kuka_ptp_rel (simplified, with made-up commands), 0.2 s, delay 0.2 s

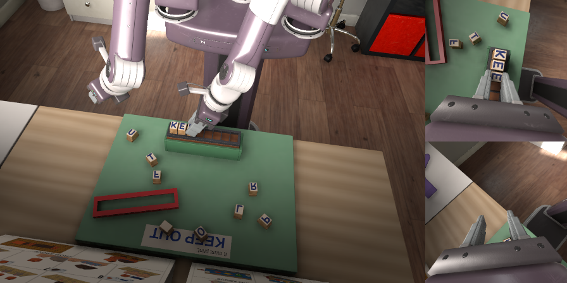R joints 3 9 63 67 145 -71 145, 363 -326 183, -40 -52 -75, -79 61 0, 48. L joints -29 11 65 71 50 30 75, 385 -86 114, -1 -43 -90, -100 1 0, 25. Torso joints 698. Base. Camera 899 -1 765, -59 -3 -81, -13 99 5

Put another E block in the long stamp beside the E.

L: PTP_REL {A1 -0.10, A2 0.05, A3 -0.09, A4 0.06, A5 -0.04, A6 0.00, A7 0.17}
L: GRIP(47.6)
